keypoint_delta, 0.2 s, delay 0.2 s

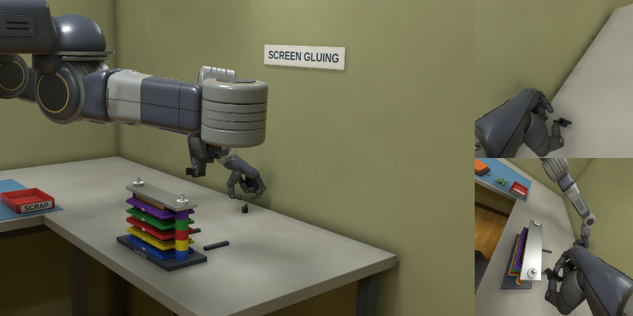R -79 299 1224, 0 100 1, -23 -1 97, 5, tips 18 33 106, 18 60 108, 6 45 63, -10 43 56, -22 42 51. L 32 466 1631, 0 100 0, -97 0 -24, 13, tips 17 -28 106, 17 -67 107, 6 -43 74, -10 -40 66, -21 -39 60. Base. Camera 500, 0 20 98, 100 -2 0

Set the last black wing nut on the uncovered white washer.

R500506501499500504502500494t501508496i502491495m500500500r500499501l500500500 L500506499500500501500500501t500500500i500500500m500500500r500500499l500500500 B500500500
